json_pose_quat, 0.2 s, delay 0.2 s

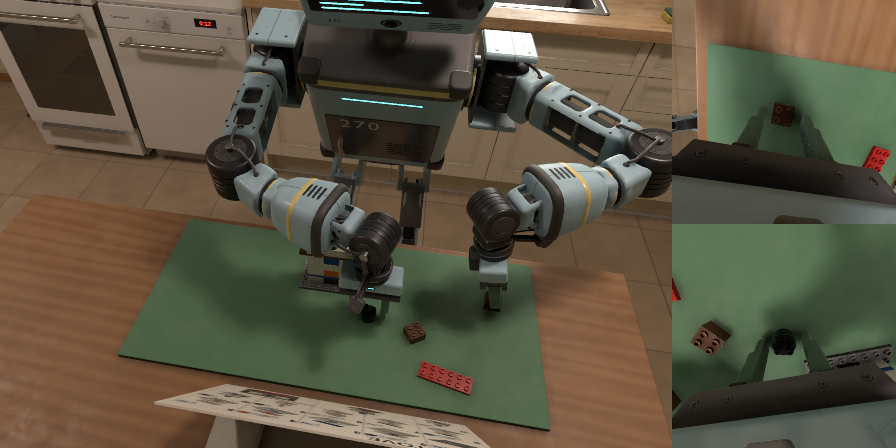R 533 31 31, 0 0 -100, 0 -100 0, 46. L 459 273 54, 2 26 -97, 100 -9 0, 47. Base. Camera 1080 52 843, -68 -11 -72, -17 99 1
{"right": {"position": [0.533, 0.031, 0.031], "rotation": [0.000, -1.000, -0.002, -0.001], "gripper": 0.046}, "left": {"position": [0.459, 0.273, 0.054], "rotation": [0.089, -0.732, -0.668, -0.095], "gripper": 0.047}, "base": [0.000, 0.000, 0.000]}

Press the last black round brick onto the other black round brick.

{"right": {"gripper": 0.016}}
